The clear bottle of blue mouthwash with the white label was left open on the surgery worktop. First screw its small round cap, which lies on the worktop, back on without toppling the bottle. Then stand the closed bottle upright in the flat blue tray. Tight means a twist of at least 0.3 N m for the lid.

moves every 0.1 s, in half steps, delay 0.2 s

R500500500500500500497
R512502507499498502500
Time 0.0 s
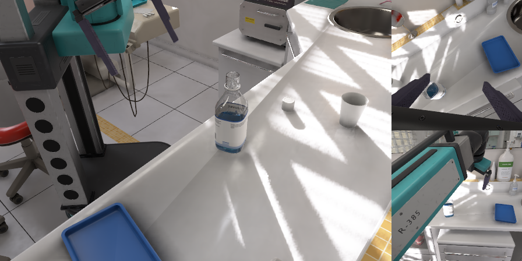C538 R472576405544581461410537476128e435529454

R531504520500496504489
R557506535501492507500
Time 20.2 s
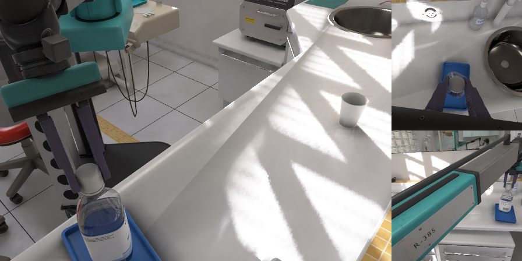C538 R455598341522592467416500446037e436539388

R501508503
hold
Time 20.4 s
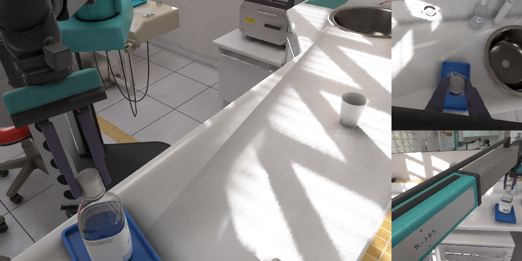C538 R455600341522592467416500446037e436541388

R500500500
hold
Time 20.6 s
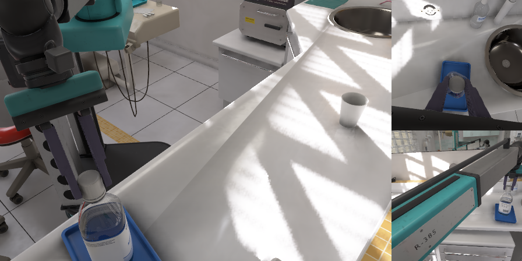C538 R455601341521592466416500446037e436541389

hold
R500498500
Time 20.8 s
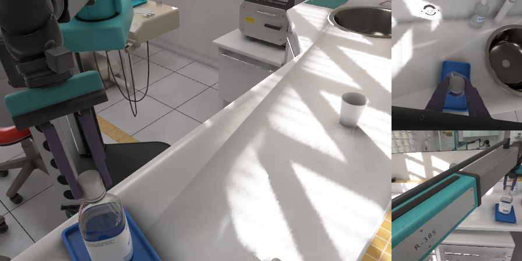C538 R455601341522592467416500446037e436541388

hold
hold
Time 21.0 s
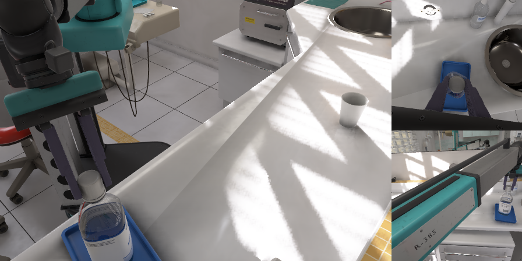C538 R455601341522592467416500446037e436541388

hold
hold
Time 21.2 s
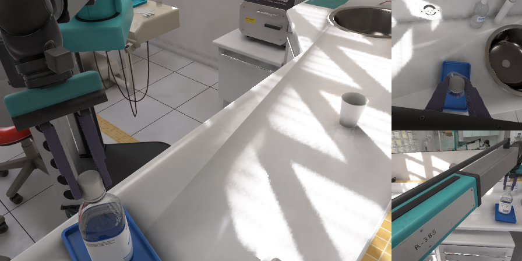C538 R455601341522592467416500446037e436541388

hold
hold
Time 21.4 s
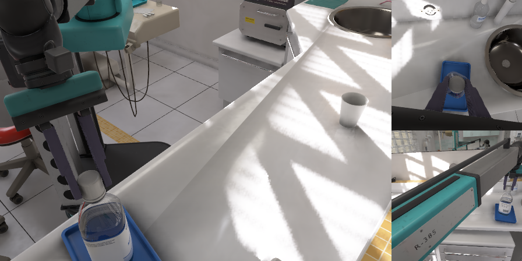C538 R455601341522592467416500446037e436541388

hold
R500500500500500500531
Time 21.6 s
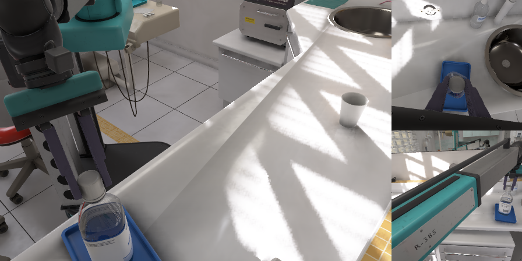C538 R455601341522592467416500446037e436541388

hold
hold
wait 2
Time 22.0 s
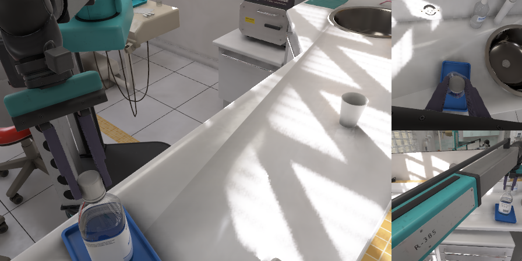C538 R455601341522592467416500446049e436541388

hold
R499496502
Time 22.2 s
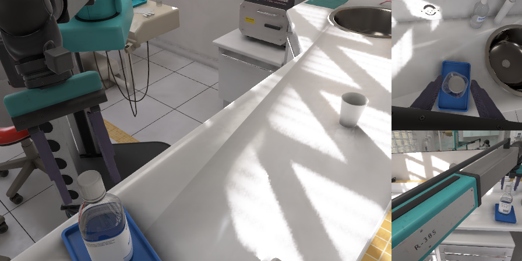C538 R455601341522592467416500446068e436541388

R497480507
R492460514
